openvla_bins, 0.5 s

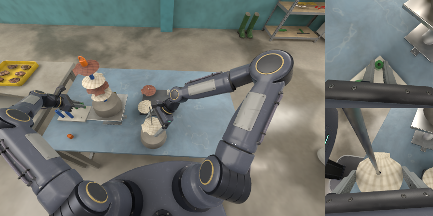R -52 90 701, -56 66 50, -43 -75 51, 101. L -512 -21 868, 47 10 88, 65 63 -42, 17. Base. Camera 770, 0 -56 -83

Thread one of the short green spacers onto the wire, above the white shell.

128 136 139 127 128 129 255 152 121 46 129 131 134 26 128 128 128
